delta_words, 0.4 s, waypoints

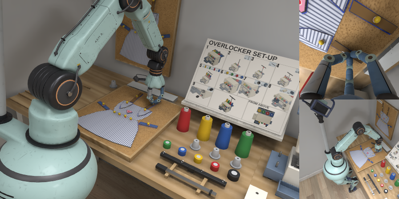R 78 645 1133, 2 100 2, 52 -3 85, 2, tips 0 -5 145, 9 6 146, -8 6 146. Base. Camera 668, 5 49 87, 100 -9 0

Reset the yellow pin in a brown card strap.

R down 5 tipaway 0 close 2t500501499i498499500m502498499 B499500500
